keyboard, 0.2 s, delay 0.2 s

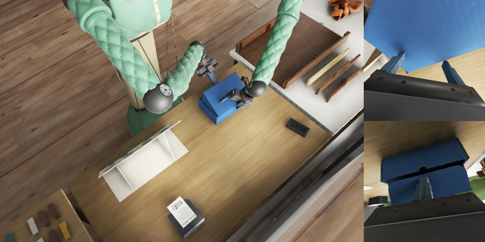R 114 1218 934, 45 74 -50, 78 -7 62, 0. L 187 1237 807, -49 86 15, 85 51 -10, 96. Base. Camera 1333, -5 87 50, 100 5 0

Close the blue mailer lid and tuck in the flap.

L> x1
